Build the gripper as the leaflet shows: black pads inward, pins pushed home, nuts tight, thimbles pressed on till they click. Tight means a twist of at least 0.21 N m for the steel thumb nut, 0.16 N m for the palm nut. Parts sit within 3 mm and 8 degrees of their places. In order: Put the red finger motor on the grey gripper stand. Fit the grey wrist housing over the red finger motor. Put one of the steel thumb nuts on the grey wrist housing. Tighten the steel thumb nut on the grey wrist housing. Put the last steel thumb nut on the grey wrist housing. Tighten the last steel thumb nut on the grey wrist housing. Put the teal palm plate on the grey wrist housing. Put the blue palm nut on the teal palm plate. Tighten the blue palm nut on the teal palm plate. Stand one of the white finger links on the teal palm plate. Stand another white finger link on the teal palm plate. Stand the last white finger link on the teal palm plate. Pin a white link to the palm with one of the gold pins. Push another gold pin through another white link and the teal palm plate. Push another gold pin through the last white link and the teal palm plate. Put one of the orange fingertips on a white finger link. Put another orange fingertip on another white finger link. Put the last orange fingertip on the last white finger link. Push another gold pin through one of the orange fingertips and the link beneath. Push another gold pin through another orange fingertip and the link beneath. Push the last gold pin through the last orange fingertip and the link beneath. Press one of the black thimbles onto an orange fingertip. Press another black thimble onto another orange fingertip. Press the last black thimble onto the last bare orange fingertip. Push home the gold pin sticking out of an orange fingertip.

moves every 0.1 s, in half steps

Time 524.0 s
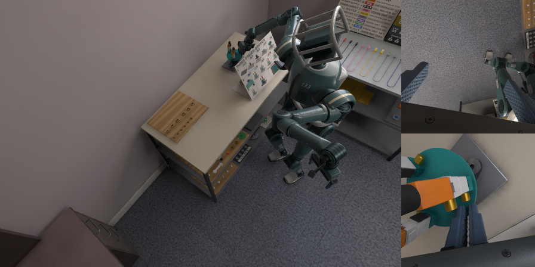C559 R527867637469594514590525535005e604777611 L585780348500600499463501593110e553759408

hold
hold
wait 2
R499500503
R498498505
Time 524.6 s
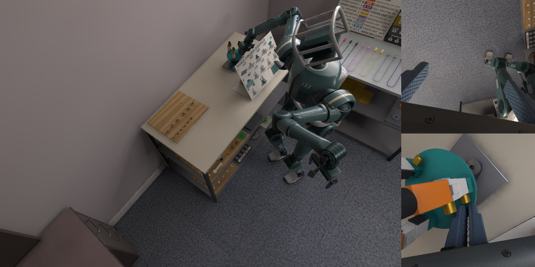C559 R526868638469594514590525535005e604777611 L585780348500600499463501593110e553759408

R498498505
hold
hold
hold
hold
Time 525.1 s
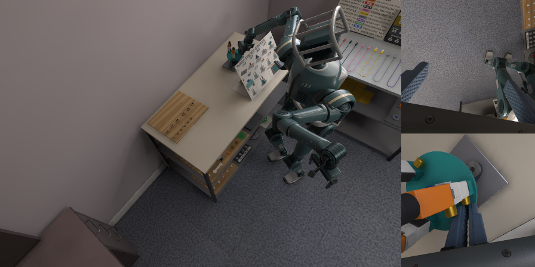C559 R526868638469594514590525535005e604777611 L585780348500600499463501593110e553759408

R505492487e514502496
R509480476500498500500e521490493
R513464470e528480490
R513450470
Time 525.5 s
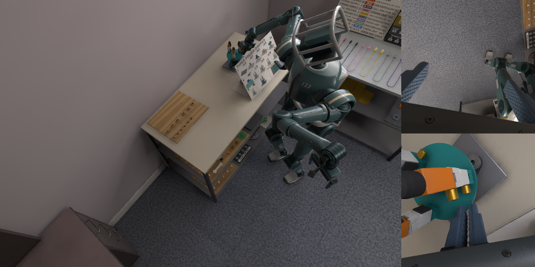C559 R528864634469594514590525535005e608775610 L585780348501600499463501593110e553759408

R504428489
R497410512
R494400520e519478489
R494402516
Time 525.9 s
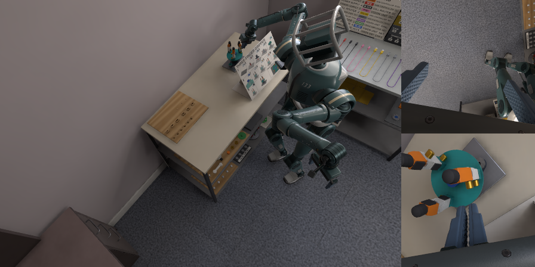C559 R528845635469594514590525535005e612769608 L585780348501600499463501593110e553759408

R497424508
R499450503500500500540
R500476500500500500540
R500492500500500500540
